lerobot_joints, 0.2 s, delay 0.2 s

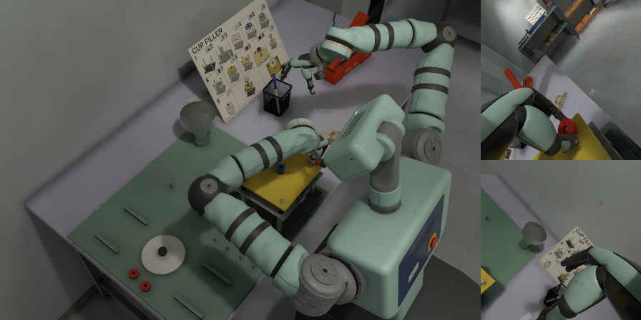R joints 150 93 -105 123 -111 89 -147, 475 -240 1096, 0 0 -100, 100 0 0, 81, tips 13 -10 103, 18 89 104, 3 90 105. L joints 112 28 -73 112 102 -63 40, 336 -156 943, 1 0 -100, 0 100 0, 13, tips 13 -21 104, 13 -55 106, 6 -38 53. Torso joints 150. Base. Camera -29 643 1993, 40 -49 -78, -78 -62 -1
{"right_j1.pos": 150.4, "right_j2.pos": 92.5, "right_j3.pos": -104.6, "right_j4.pos": 122.9, "right_j5.pos": -111.4, "right_j6.pos": 89.5, "right_j7.pos": -146.7, "right_grip.pos": 100, "right_thumb_x.pos": 12.6, "right_thumb_y.pos": -10.3, "right_thumb_z.pos": 103.3, "right_index_x.pos": 17.8, "right_index_y.pos": 89.0, "right_index_z.pos": 104.3, "right_middle_x.pos": 3.4, "right_middle_y.pos": 89.6, "right_middle_z.pos": 105.3, "left_j1.pos": 112.2, "left_j2.pos": 27.5, "left_j3.pos": -72.7, "left_j4.pos": 112.0, "left_j5.pos": 102.4, "left_j6.pos": -62.9, "left_j7.pos": 40.5, "left_grip.pos": 16, "left_thumb_x.pos": 13.0, "left_thumb_y.pos": -20.6, "left_thumb_z.pos": 104.5, "left_index_x.pos": 12.9, "left_index_y.pos": -55.1, "left_index_z.pos": 105.8, "left_middle_x.pos": 5.6, "left_middle_y.pos": -37.6, "left_middle_z.pos": 52.9, "t1.pos": 150.2, "forward.pos": 0.0, "left.pos": 0.0, "turn_left.pos": 0.0}

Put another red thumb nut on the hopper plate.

{"right_j1.pos": 150.3, "right_j2.pos": 92.5, "right_j3.pos": -104.6, "right_j4.pos": 122.8, "right_j5.pos": -111.3, "right_j6.pos": 89.4, "right_j7.pos": -146.8, "right_grip.pos": 100, "right_thumb_x.pos": 12.6, "right_thumb_y.pos": -10.3, "right_thumb_z.pos": 103.3, "right_index_x.pos": 17.8, "right_index_y.pos": 89.0, "right_index_z.pos": 104.3, "right_middle_x.pos": 3.4, "right_middle_y.pos": 89.6, "right_middle_z.pos": 105.3, "left_j1.pos": 112.0, "left_j2.pos": 27.2, "left_j3.pos": -72.8, "left_j4.pos": 111.6, "left_j5.pos": 102.3, "left_j6.pos": -62.9, "left_j7.pos": 40.1, "left_grip.pos": 18, "left_thumb_x.pos": 12.9, "left_thumb_y.pos": -19.3, "left_thumb_z.pos": 104.6, "left_index_x.pos": 12.8, "left_index_y.pos": -56.2, "left_index_z.pos": 105.8, "left_middle_x.pos": 5.7, "left_middle_y.pos": -37.7, "left_middle_z.pos": 52.9, "t1.pos": 150.1, "forward.pos": -0.2, "left.pos": 0.2, "turn_left.pos": 0.0}
